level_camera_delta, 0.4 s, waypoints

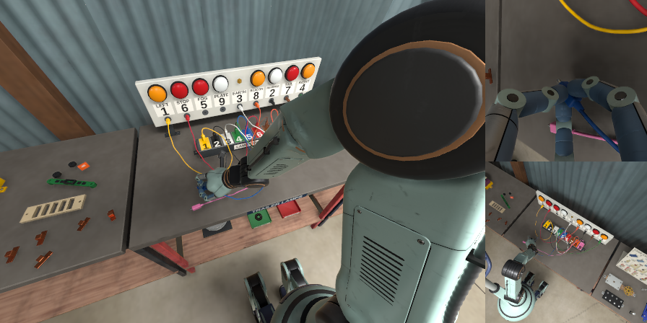R -144 527 328, -69 68 24, 64 74 -22, 5, tips 0 -6 143, 12 3 145, -12 4 145. Base. Head -18 50. Camera 567, 0 76 65, 100 0 0

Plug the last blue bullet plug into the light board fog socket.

R504406569516524490510t500515490i472488479m528488479 B500500500 E500500
